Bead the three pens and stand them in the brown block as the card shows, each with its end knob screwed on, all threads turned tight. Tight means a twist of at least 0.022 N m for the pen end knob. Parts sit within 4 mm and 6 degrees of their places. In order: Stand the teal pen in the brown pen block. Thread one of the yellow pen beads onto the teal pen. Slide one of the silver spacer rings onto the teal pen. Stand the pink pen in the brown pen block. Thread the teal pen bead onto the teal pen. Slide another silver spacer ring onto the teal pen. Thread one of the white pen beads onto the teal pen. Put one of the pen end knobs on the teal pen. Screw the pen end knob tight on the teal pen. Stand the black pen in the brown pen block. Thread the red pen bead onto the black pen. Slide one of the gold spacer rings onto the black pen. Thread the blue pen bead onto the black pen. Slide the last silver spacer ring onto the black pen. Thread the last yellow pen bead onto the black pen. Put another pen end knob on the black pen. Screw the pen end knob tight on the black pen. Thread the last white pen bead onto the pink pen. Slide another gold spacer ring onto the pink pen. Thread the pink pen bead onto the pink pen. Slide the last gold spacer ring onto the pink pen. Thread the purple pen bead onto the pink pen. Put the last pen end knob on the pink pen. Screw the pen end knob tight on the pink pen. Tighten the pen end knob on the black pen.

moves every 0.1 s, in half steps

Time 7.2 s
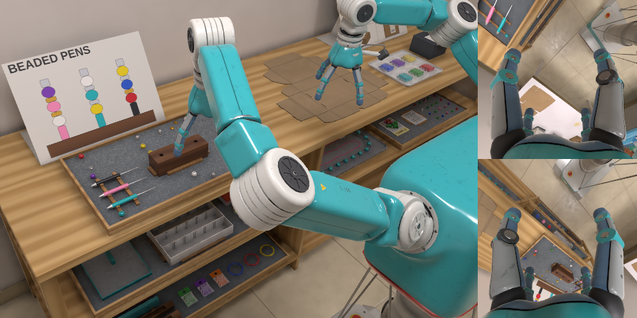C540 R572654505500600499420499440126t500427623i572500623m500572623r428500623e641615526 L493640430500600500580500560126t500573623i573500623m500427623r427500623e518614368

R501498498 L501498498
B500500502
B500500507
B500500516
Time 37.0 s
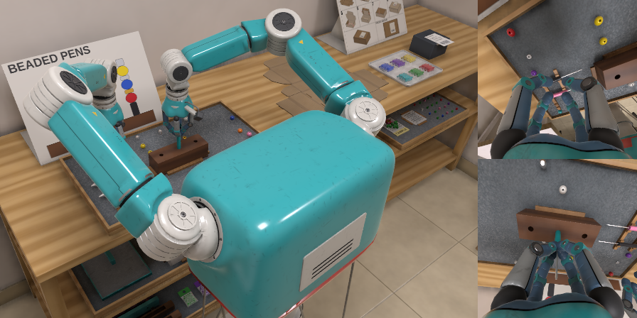C540 R468699511499600503400499500000t500495623i505500622m500506623r494500623e536630532 L423699498500600500553500585024t500519623i519500623m500482623r481500623e424621430

R501508498
R501506498
hold
Ri491501495m501490494r508501496
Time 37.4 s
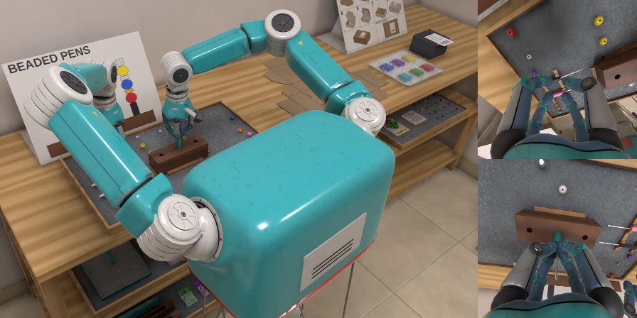C540 R467700511499600503400499500000t500495623i505500622m500506622r494500623e535631532 L423698498500600500553500585024t500519623i519500623m500482623r481500623e424621430

Rt500507496i490501494m501489493r509501495
Rt500506497i492501496m501491495r507501497
Rt500503499i496500498m500496498r504500499 L507498508500498500500
Rt500501500i499500500m500500501r501500500 L514500521500494500500
Rt500499500i501500500m500502500r499500500 L524510541500488500500
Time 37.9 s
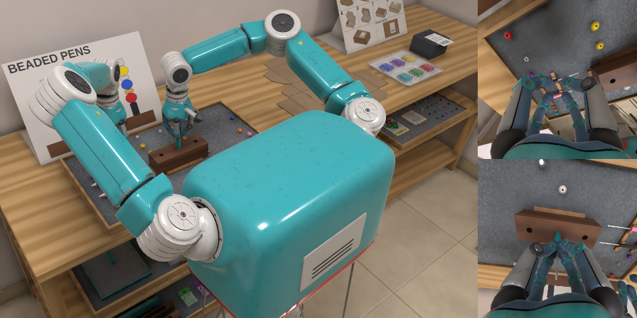C540 R467700511499600503400499500000t500494623i506500623m500507623r493500624e535631532 L425699501500600500550500586024t500519623i519500623m500482623r481500623e425622432

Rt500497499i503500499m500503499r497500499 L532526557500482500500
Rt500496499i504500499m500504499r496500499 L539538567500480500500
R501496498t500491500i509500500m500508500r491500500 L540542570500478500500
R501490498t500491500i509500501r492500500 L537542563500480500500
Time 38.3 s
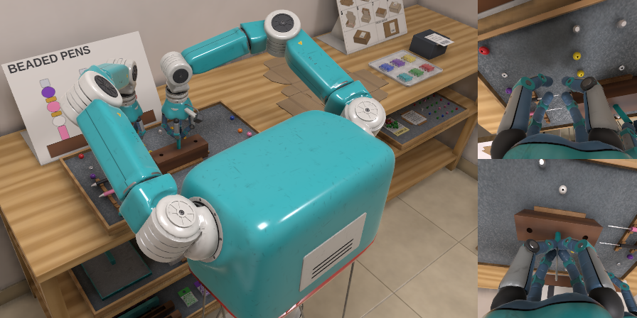C540 R468701511499600503400499500011t500488623i511500622m500512622r488500623e535631532 L433708516500600500536500593024t500519623i519500623m500482623r481500623e433632445

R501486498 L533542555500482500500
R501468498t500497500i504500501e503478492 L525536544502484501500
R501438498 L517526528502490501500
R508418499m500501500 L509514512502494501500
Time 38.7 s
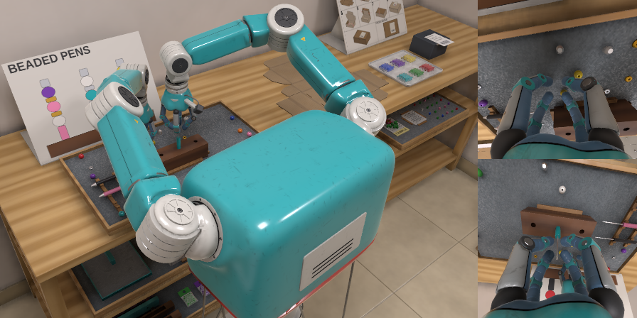C540 R468691511499600503400499500019t500483623i516500623m500516623r483500623e536626531 L438715524500600500527500596024t500519623i519500623m500482623r481500623e442643454

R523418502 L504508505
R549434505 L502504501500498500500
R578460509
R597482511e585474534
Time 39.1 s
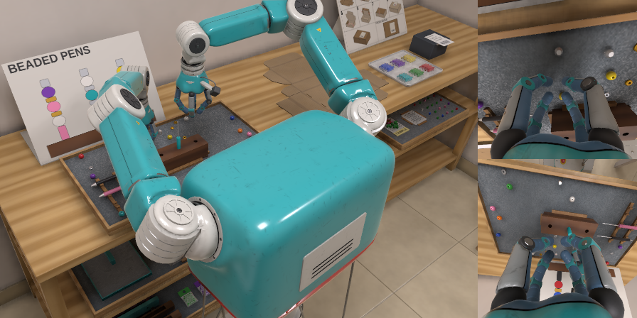C540 R481680512499600504400499500020t500483623i516500623m500516623r483500623e547619534 L438717525500600500525500597024t500519623i519500623m500482623r481500623e442645455

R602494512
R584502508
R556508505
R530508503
